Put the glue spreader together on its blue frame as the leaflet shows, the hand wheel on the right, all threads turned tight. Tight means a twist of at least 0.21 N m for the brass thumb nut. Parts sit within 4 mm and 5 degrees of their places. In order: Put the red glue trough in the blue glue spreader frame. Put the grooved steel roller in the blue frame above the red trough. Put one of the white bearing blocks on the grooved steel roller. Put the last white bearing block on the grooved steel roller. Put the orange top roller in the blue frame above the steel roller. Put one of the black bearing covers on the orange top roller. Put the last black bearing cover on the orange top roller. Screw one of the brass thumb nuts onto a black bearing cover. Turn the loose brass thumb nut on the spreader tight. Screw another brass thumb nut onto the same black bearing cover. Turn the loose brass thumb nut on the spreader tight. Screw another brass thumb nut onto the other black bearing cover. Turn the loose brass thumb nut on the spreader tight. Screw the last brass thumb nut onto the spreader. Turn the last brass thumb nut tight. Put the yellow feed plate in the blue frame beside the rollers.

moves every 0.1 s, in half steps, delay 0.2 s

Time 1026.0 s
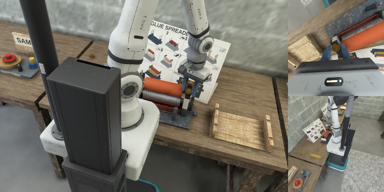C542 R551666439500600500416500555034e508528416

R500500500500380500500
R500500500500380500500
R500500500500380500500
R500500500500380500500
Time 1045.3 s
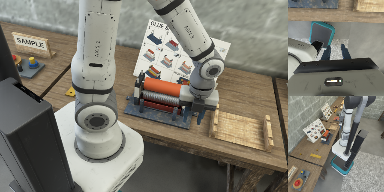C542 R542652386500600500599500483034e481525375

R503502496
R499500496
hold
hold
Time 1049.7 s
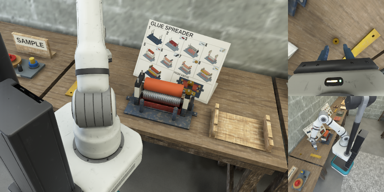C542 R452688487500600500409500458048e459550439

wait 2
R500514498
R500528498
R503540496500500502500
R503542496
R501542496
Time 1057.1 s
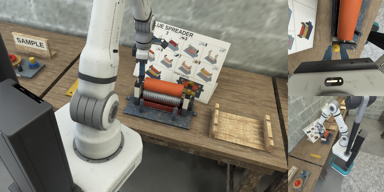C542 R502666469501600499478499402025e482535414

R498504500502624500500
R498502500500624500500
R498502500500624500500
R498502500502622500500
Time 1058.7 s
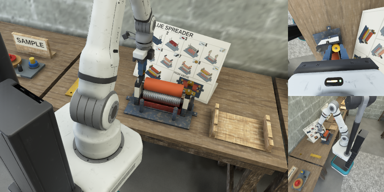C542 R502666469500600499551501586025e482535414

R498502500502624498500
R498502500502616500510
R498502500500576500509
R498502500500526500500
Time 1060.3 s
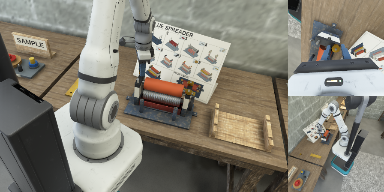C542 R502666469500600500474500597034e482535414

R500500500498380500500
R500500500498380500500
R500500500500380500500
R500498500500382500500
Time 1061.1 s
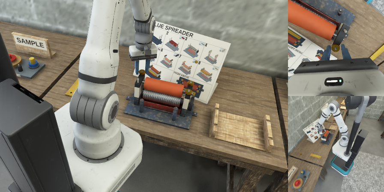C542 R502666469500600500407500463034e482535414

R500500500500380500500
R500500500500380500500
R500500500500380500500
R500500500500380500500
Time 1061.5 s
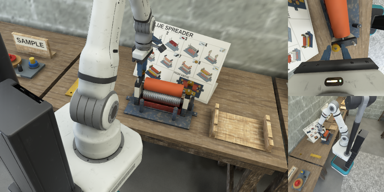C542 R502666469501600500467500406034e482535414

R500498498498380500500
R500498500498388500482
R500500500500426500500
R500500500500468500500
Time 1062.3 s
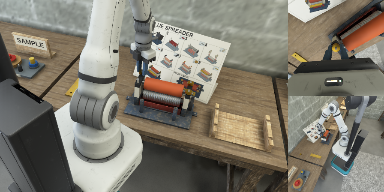C542 R502666469501600499568499426025e482535414

R500500502500548500500
R500500502502594500500
R500500500502620500500
R500500500500622500500
R500500500500620500500
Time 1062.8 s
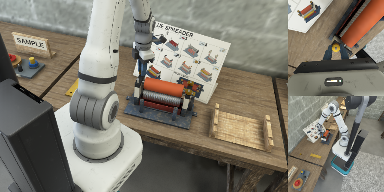C542 R502666469501600499532499405025e482535414

R500500500502620500500
R500500500502620498500
R500500498500620498500
R500500498500620500500
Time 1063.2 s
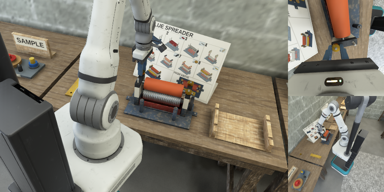C542 R502666469500600499441500419025e482535414

R498500498500620500500
R498500498500620498500
R498500498500620498500
R498500498500620500500
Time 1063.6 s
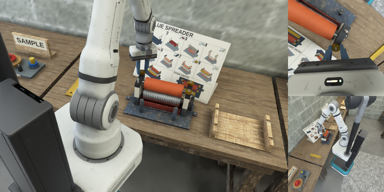C542 R502666469500600499402500480025e483535414

R498500498500620500500
R496500497500620500500
R496500497500620500500
R496500497500620498500
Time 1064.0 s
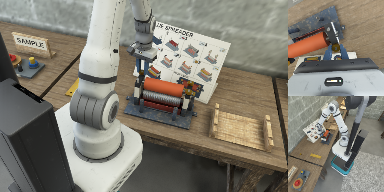C542 R502666469500600499421501561025e483535414

R496500499500620498500
R496500499502620500500
R496500499502620500500
R496500499502620500500
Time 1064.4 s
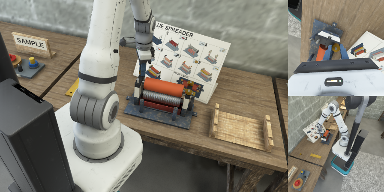C542 R502667469501600499493501600025e482535414

R496500499502620500500
R496500501502620500500
R496500501502618498500
R496500501502618498500
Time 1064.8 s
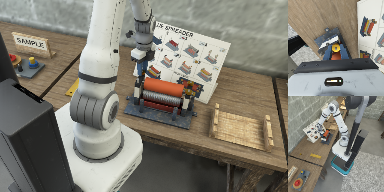C542 R502667469500600499570501571025e483535414

R498500502502612498510
R498500502502574500509
R498500502500524500500
R498500502500460500500
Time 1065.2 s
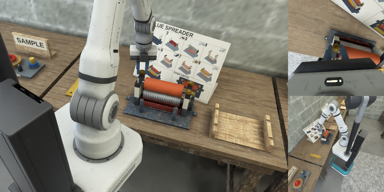C542 R502667469500600499600500500025e483535414

R500500500500410500500
R500498500500386500500
R500498500500380500500
R500500500500380500500
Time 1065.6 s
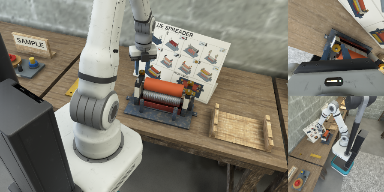C542 R502667469500600499594500534034e482535414

R500500500500380500500
R500500500500380500500
R500500500500380502500
R500500498498380502500
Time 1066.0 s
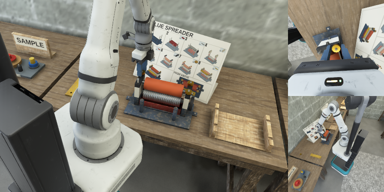C542 R502667469501600500537500593034e482535414

R500500500498380500500
R500500500500380500500
R500500500500380500500
R500500500500382500500
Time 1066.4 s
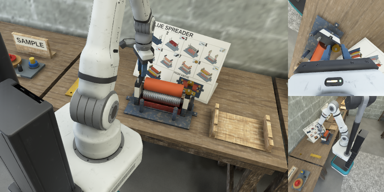C542 R502667469501600499454501589034e482535414

R500498500500382500500
R500498500498380500500
R500500498498380500500
R500500500500380500500
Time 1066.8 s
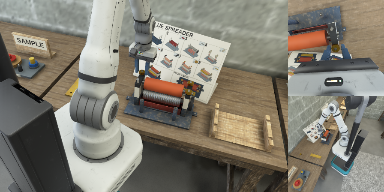C542 R502667469501600500403501525034e482535414

R500500500500380502500
R500500500500380500500
R500500500500380500500
R500500500500380500500
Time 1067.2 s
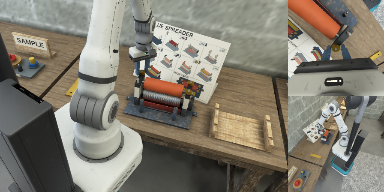C542 R502667469500600499417500444034e482535414

R500498500498380500500
R500500500498380500500
R500500500500380500500
R500500498500380500500
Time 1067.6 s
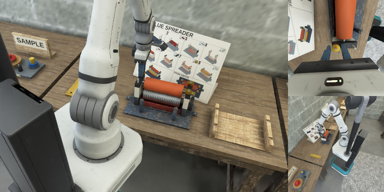C542 R502667469501600499487499401034e482535414

R500498498500388500482
R500500500500426500500
R500500500500470500500
R500500500500494500500
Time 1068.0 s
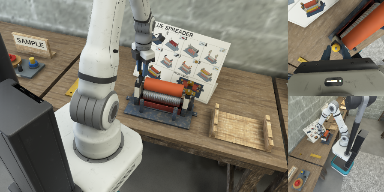C542 R502667469501600499563499422034e482535414

hold
hold
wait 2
R500500500500548500500
R500500500500594500500
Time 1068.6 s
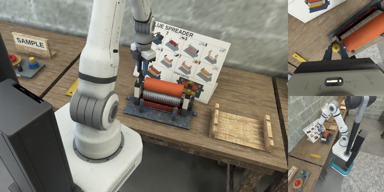C542 R502667469501600499567499426025e482535414

R500500500500618500500
R500500500502620500500
R500500500502620500500
R500500500500620500500
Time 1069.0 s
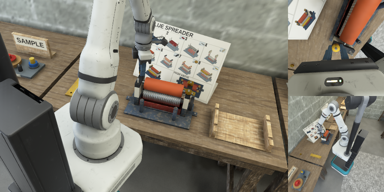C542 R502667469500600499511499401025e482535414

R500500500500620500500
R500500500500620498500
R500500498500620498500
R498500498500620498500
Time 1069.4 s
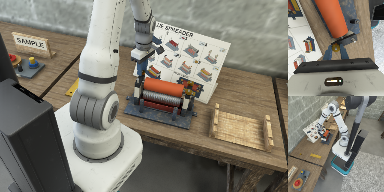C542 R502667469500600499432499426025e483535415

R498500498500620498500
R498500498500620498500
R498500498500620500500
R498500498500620500500
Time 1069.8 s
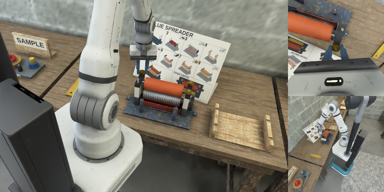C542 R502667469500600499400500502025e483535415

R498500498500618500500
R496500497500618498500
R496500499500620498500
R496500499502620500500
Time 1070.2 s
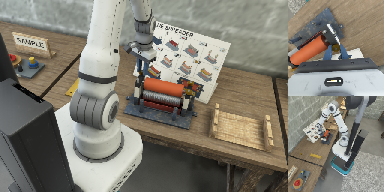C542 R502667469500600499435501576025e483535415

R496500499502620500500
R496500499502620500500
R496500499502620500500
R496500499502620500500
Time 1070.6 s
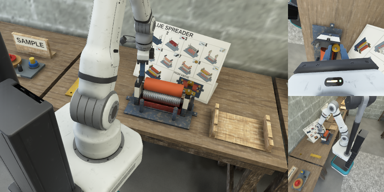C542 R502667469501600499514501599025e483535415

R496500499502620498500
R496500501502620498500
R498500502500620500500
R498500502500612500510
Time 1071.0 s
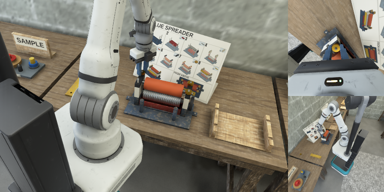C542 R502667469501600499584500555025e483535415

R498500502500574500509
R498500502502524500500
R498500502500458500500
R500498500500406500500
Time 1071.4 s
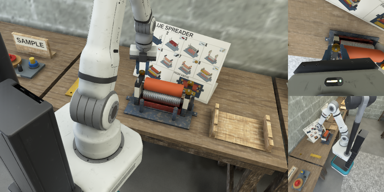C542 R502667469500600499600500494032e483535415

R500500500500380500500
R500500500500376500500
R500500498500376500500
R500498498500376500500
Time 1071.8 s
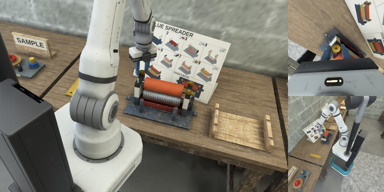C542 R502667469500600499584500555034e483535415

R500500500500376500500
R500500500498376500500
R500500500498378500500
R500500500500378502500
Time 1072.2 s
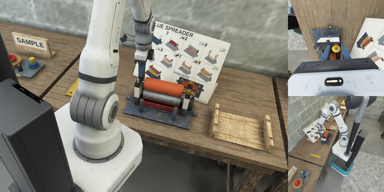C542 R502667469501600500511500599034e482535414

R500500500500376502500
R500500500500376500500
R500498500500376500500
R500498500498376500500
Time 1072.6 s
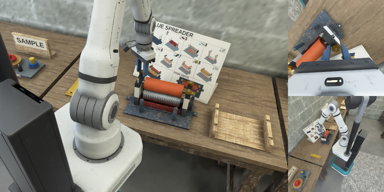C542 R502667469500600500431500573034e483535415

R500500500498376500500
R500500500500376500500
R500500500500376500500
R500500498500384500482
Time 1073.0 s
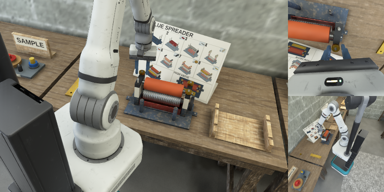C542 R502667469500600499401500483034e483535415

R500500500500424500500
R500500500500468500500
hold
hold
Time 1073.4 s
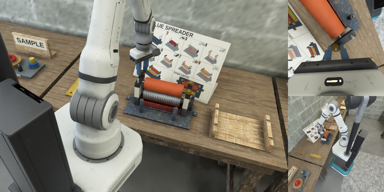C542 R502667469500600500425500434026e483535415

hold
hold
R498500498500542500500
R498500498500582500500
R498500498500604500500
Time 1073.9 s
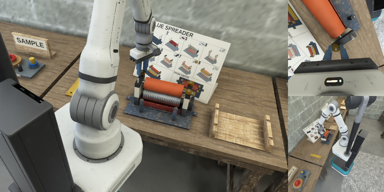C542 R502667469500600500425500434025e483535415

R498500498500606500500
R498500498500606500500
R498500498500606500500
R498500498500608500500
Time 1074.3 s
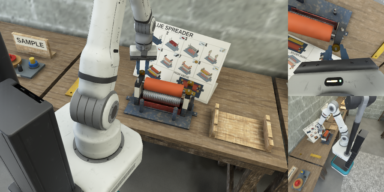C542 R502667469500600499400500499025e483535415

R498500498500608500500
R498500498500606498500
R498500500500602498500
R496500499500586500500
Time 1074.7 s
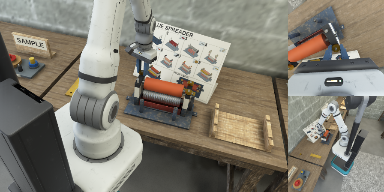C542 R502667469500600499426500568025e483535415

R496500499500568500500
R496500499500558500500
R496500499500556500500
R496500499500554500500
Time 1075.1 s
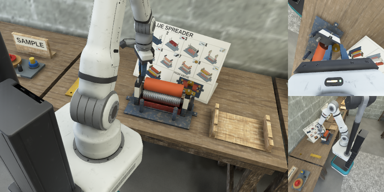C542 R502667469501600499474501596025e483535415

R496500499500554500500
R496500499500556500500
R496500499500556500500
R496500499502556500500
